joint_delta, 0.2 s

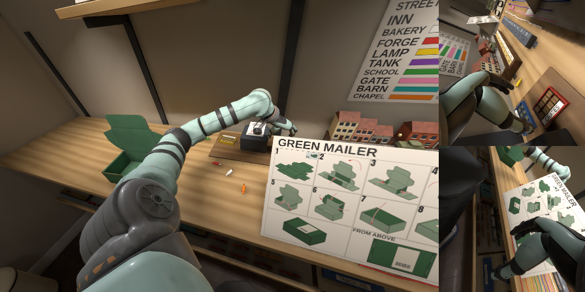R joints 64 97 -56 136 130 -56 -17, 342 -203 997, 0 0 -100, 18 98 0, 70, tips 13 -2 105, 18 81 105, 3 81 105. L joints 47 65 -23 94 92 -76 -5, 590 336 971, 25 23 -94, -67 74 0, 68, tips 13 1 105, 18 -79 106, 3 -79 106. Torso joints 236. Base. Head 52 35. Camera 118 69 1371, 42 64 -64, 78 -62 -11

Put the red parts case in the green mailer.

R500499500500499500500501t500500500i500500500m500500500 L492494497497488511493500t500500500i500501500m500501500 B500500500
